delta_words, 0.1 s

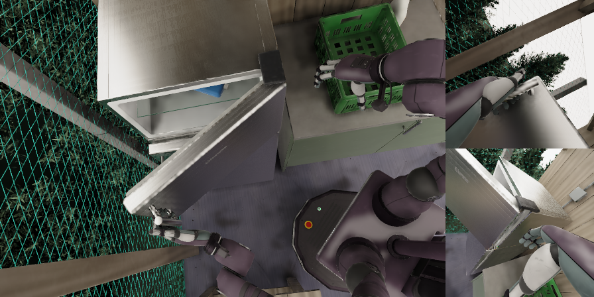R 215 733 364, 0 100 0, -79 0 61, 114, tips 15 -24 137, 21 109 141, 4 109 141, -13 110 136, -28 111 118. L -263 789 85, -37 -26 89, 92 0 39, 0, tips 72 -109 89, 22 -80 119, 5 -84 127, -13 -78 121, -31 -67 102. Camera 2145, -14 95 29, 99 15 0

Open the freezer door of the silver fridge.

R right 1 tipaway 0 L right 13 near 30 ccw 2t500500500i500500500m500500500r500500500l500501500
